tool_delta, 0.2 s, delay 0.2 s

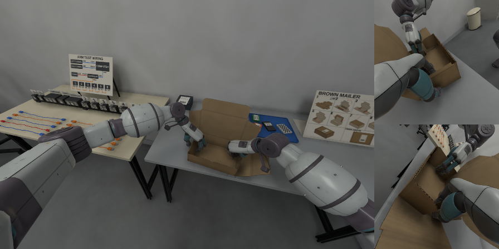R 266 629 457, 14 94 32, -88 -3 47, 0, tips 22 46 153, 29 64 154, 6 63 153. L 38 626 506, -1 100 0, -93 0 36, 23, tips 22 -41 151, 30 -84 154, 6 -85 153. Base. Camera 655, 0 66 75, 100 0 0

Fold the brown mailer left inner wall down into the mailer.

R506500513501501499501t501518494i500491496m500499499 L499506501504500500479t500491498i500513498m500507499 B500500500
